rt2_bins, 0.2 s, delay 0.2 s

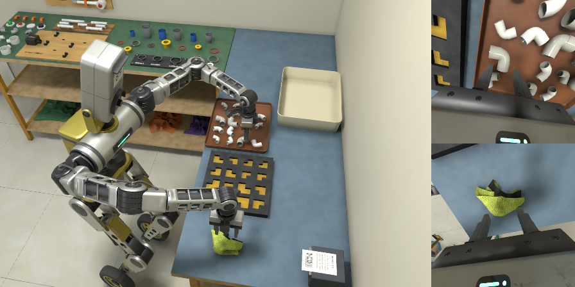R 570 -82 98, 0 0 -100, 96 26 0, 58. L 428 441 58, 0 0 -100, -35 94 0, 43. Base. Camera 855 -704 1292, -31 61 -73, 90 44 -2

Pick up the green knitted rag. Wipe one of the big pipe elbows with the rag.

0 127 128 106 128 128 128 122 128 128 120 128 128 127 156 128 128 128
